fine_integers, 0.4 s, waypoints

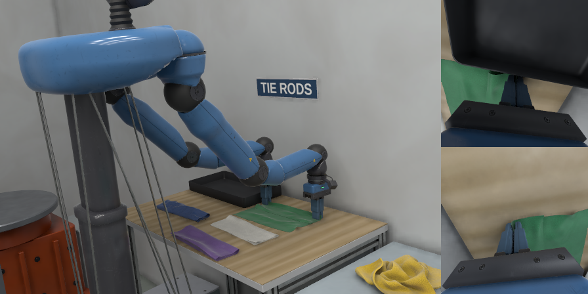R 616 -176 875, -5 0 -100, -100 0 5, 7. L 609 86 876, -4 0 -100, 100 -1 -4, 6. Base. Camera -686 -1379 1544, 58 78 -22, 79 -61 -9
61556,-17623,87549,21936,-21951,-539,710,60938,8627,87551,-22077,-21922,524,626,0,0,0

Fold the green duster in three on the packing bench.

61841,-17592,88353,22018,-22037,-362,737,61327,8531,88382,-22150,-21996,274,704,-14,-1,0
